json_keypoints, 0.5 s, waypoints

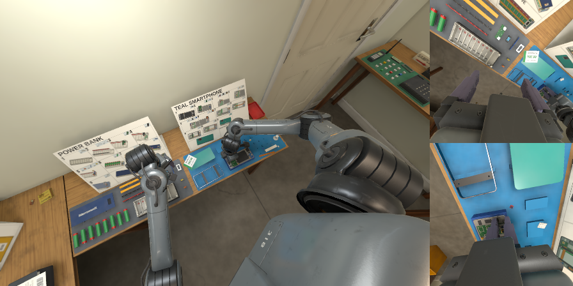R 316 -323 37, 0 0 -100, 91 -42 0, 15. L 462 -30 241, 0 0 -100, 0 -100 0, 94. Base. Head -52 66. Camera 197 -47 901, 25 -32 -91, -79 -62 0
{"right": {"points": [316.2, -323.2, 157.2, 300.2, -316.2, 37.2, 332.0, -330.8, 37.2]}, "left": {"points": [462.4, -30.5, 361.1, 462.4, -87.5, 241.1, 462.4, 26.5, 241.1]}, "base": [0.0, 0.0, 0.000], "head": [-0.906, 1.152]}

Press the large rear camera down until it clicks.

{"right": {"points": [313.9, -322.3, 163.5, 297.0, -314.8, 43.5, 330.7, -330.3, 43.5]}, "left": {"points": [462.3, -30.3, 361.1, 462.3, -87.2, 241.1, 462.2, 26.8, 241.1]}, "base": [0.0, -0.1, 0.000]}
